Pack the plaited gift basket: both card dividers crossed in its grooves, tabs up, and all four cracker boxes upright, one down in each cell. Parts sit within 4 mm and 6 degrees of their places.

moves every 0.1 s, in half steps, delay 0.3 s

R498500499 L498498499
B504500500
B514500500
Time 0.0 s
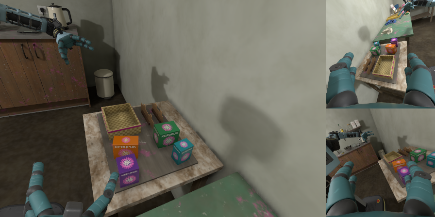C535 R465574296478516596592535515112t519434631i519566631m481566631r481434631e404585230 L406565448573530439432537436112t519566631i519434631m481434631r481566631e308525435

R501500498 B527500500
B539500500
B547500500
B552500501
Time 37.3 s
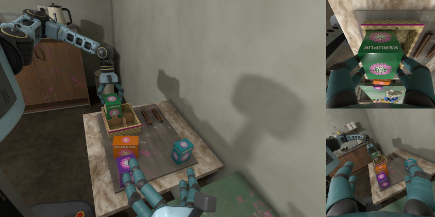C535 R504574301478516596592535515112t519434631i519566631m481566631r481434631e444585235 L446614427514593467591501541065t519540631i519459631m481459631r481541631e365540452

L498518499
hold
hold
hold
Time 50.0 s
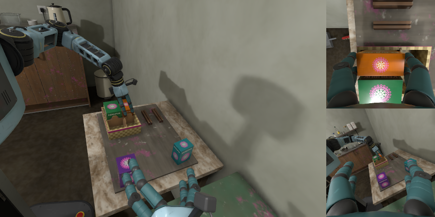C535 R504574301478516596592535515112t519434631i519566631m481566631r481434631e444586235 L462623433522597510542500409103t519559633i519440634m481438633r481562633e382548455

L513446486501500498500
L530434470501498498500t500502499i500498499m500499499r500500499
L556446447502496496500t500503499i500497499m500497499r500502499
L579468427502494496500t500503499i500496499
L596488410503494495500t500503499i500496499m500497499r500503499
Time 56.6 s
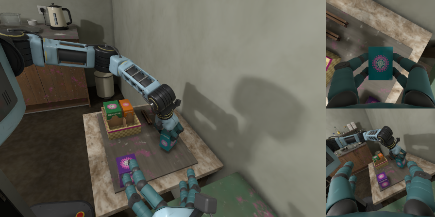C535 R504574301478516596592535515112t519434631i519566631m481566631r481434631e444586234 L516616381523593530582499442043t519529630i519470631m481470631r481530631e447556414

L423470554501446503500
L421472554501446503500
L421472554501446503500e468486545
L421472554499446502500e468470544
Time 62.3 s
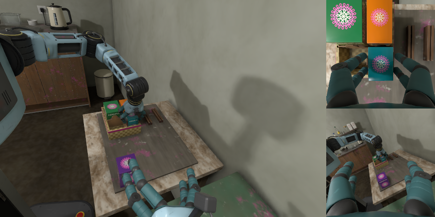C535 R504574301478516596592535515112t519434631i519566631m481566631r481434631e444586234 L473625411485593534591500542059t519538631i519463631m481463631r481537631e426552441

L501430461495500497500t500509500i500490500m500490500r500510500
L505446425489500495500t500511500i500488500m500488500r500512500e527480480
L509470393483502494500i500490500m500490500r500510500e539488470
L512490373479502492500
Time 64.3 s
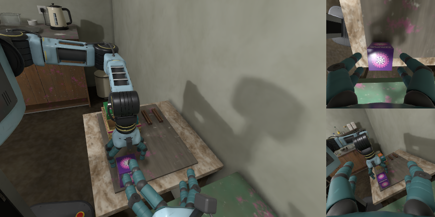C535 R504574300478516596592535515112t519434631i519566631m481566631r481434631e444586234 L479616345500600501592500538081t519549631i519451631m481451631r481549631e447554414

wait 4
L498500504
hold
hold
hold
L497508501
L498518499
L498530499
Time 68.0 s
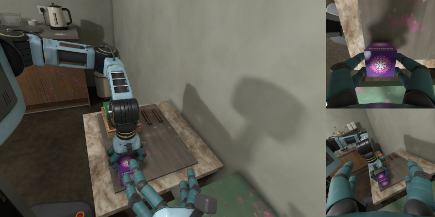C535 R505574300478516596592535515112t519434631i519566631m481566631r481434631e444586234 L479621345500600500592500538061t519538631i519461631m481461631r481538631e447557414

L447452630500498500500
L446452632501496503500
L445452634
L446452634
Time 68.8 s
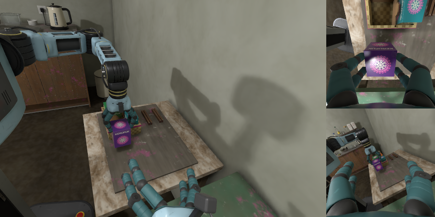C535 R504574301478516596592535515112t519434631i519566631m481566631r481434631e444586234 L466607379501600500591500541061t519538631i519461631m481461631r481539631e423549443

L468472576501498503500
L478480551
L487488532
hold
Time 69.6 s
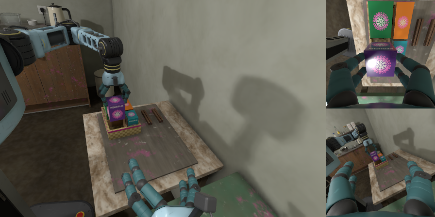C535 R504574301478516596592535515112t519434631i519566631m481566631r481434631e444586235 L456598405500600500591500542061t519538631i519461631m481461631r481539631e397546454

hold
hold
hold
L497498496
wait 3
L495502497502500496500
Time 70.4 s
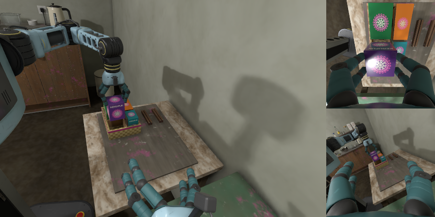C535 R504574301478516596592535515112t519434631i519566631m481566631r481434631e444586235 L456598405500600500591500542061t519538631i519461631m481461631r481539631e397546454

L491510496503502493500
L489526495504502491500
L488544497504502491500
L493564497
L496578498
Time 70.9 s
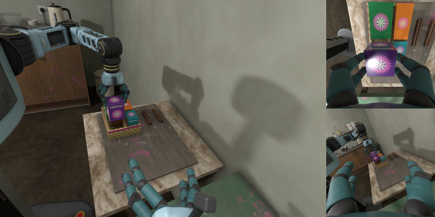C535 R504574301478516596592535515112t519434631i519566631m481566631r481434631e444586235 L456598404501600501591499542061t519538631i519461631m481461631r481539631e397546454

L496584498
L496582500
L496568500
L496552500
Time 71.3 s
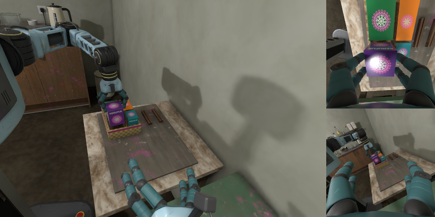C535 R504574301478516596592535515112t519434631i519566631m481566631r481434631e444586235 L455607404505600503591495541061t519538631i519461631m481461631r481539631e395548454

L498536499
L498522499
hold
hold
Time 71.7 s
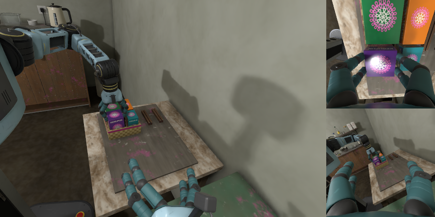C535 R504574301478516596592535515112t519434631i519566631m481566631r481434631e444586235 L455619404505600503591495541061t519538631i519461631m481461631r481539631e396550454

hold
hold
L498500499t500494499i500510499m500509499r500491499
Lt500499500i500499500m500499500r500499500
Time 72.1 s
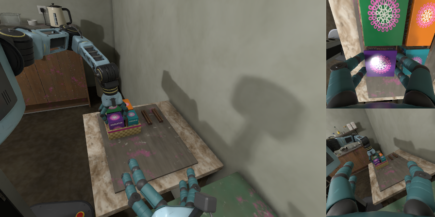C535 R504574301478516596592535515112t519434631i519566631m481566631r481434631e444586235 L455621404505600503591494541061t519538631i519461631m481461631r481539631e397551454

Lt500502500i500498500m500498500r500502500
Lt500504500i500496500m500496500r500504500
Lm500498500
hold
Li500500501
Li500501500
L498492499i500501500
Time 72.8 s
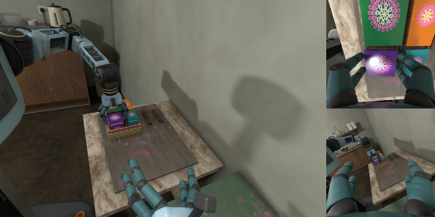C535 R504574301478516596592535515112t519434631i519566631m481566631r481434631e444586235 L455622404505600503591494541070t519542630i519457631m481457631r481543631e397551454

L498482499
L498468499
L498456499
L493438506t500511500i500488500m500489500r500511500
L486418515t500515501i500485500m500485500r500515500
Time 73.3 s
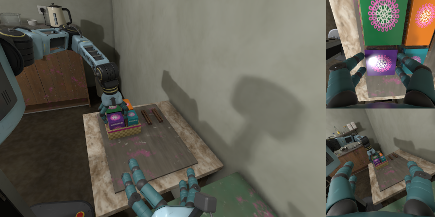C535 R504574301478516596592535515112t519434631i519566631m481566631r481434631e444586235 L455620404505600503591494541069t519543630i519457631m481457631r481543631e396551454

L471410537
L453414562
L437428581500500500500
L428438590e371490492
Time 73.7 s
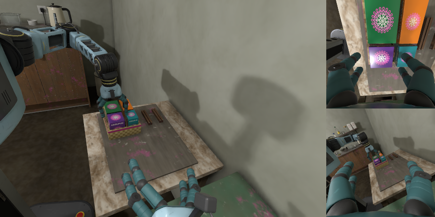C535 R504574301478516596592536515112t519434631i519566631m481566631r481434631e444586235 L454610405506600503591494541092t519555631i519447632m481447631r481553631e394549454

L433450585m500499500e381498485
L444460571e406502484
L460472552e436504485
L474482532
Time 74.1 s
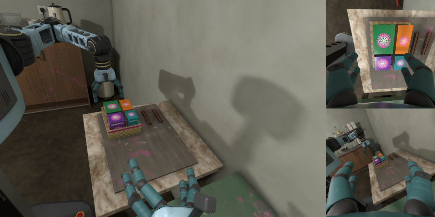C535 R504574301478516596592535515112t519434631i519566631m481566631r481434631e444586235 L445599418506600502591493541099t519558631i519443631m481443631r481558631e377546454

hold
L492494507
hold
hold
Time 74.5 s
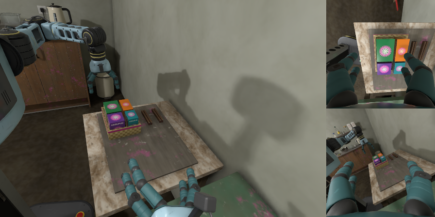C535 R504574301478516596592535515112t519434631i519566631m481566631r481434631e444586235 L439594426506600502591494541099t519558631i519443631m481442631r481558631e365546452

hold
hold
hold
hold
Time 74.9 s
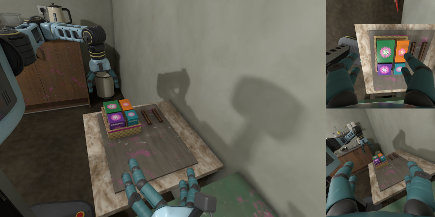C535 R504574301478516596592535515112t519434631i519566631m481566631r481434631e444586235 L438594426506600502591494541099t519558631i519443631m481442631r481558631e364546452

hold
hold
hold
hold
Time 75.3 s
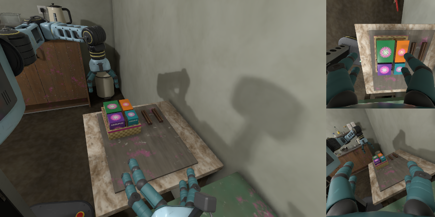C535 R504574301478516596592535515112t519434631i519566631m481566631r481434631e444586235 L438594426506600502591494541099t519558631i519443631m481442631r481558631e364546452

hold
hold
hold
hold
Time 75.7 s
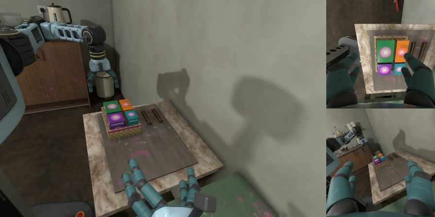C535 R504574301478516596592535515112t519434631i519566631m481566631r481434631e444586235 L438594426506600502591494541099t519558631i519443631m481442631r481558631e364546452

done
